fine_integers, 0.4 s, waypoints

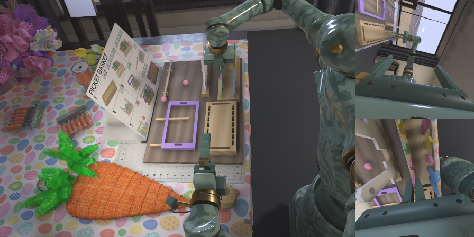R 482 -342 117, 0 -1 -100, -100 1 0, 5. L 484 159 304, 0 -100 0, 1 0 100, 110. Base. Camera 390 654 1011, 20 -64 -74, -98 -11 -16
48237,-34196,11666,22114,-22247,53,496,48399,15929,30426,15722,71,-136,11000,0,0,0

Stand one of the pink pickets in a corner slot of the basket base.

48790,-32919,19421,22099,-22231,41,33,48416,15955,30407,15721,74,-137,11000,-5,3,0
